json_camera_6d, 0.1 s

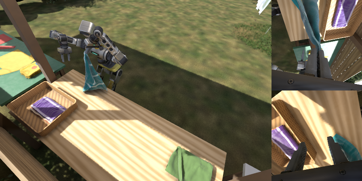R -683 -298 1339, -12 85 52, 67 -31 67, 45. L -390 -307 1088, -60 51 61, -57 26 -78, 3. Base. Camera 1936, 6 -66 -75
{"right": {"position": [-0.683, -0.298, 1.339], "rotation": [-0.730, -0.426, 0.534, 0.673, -0.313, 0.670], "gripper": 0.045}, "left": {"position": [-0.390, -0.307, 1.088], "rotation": [0.553, 0.822, -0.137, -0.574, 0.257, -0.777], "gripper": 0.003}, "base": [0.000, 0.000, 0.000]}

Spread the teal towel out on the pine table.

{"right": {"position": [-0.683, -0.298, 1.339], "rotation": [-0.730, -0.427, 0.534, 0.673, -0.313, 0.670], "gripper": 0.045}, "left": {"position": [-0.390, -0.308, 1.087], "rotation": [0.545, 0.826, -0.145, -0.577, 0.245, -0.779], "gripper": 0.004}, "base": [0.000, 0.000, 0.000]}
